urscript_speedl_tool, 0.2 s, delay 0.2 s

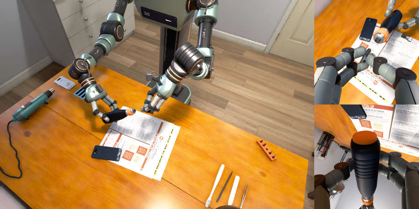R -182 664 465, 56 54 -63, 49 40 78, 29, tips 0 -24 145, 12 22 146, -12 21 146. L -29 553 426, -58 78 -25, -16 19 97, 0, tips 0 7 145, 12 -9 146, -12 -3 145. Camera 799, 2 78 62, 100 -2 0

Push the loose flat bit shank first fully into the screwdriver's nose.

speedl(in_tool([0.000, 0.000, 0.000, 0.00, 0.00, 0.00]), a=5) # right
rq_move(227) # right
set_thumb([0.000, 0.000, 0.000]) # right
set_index([0.000, 0.000, 0.000]) # right
set_middle([0.000, 0.000, 0.000]) # right
speedl(in_tool([-0.008, 0.000, 0.026, -0.45, 0.35, -0.02]), a=5) # left
rq_move(254) # left
set_thumb([0.000, 0.000, 0.000]) # left
set_index([0.000, 0.000, 0.000]) # left
set_middle([0.000, 0.000, 0.000]) # left
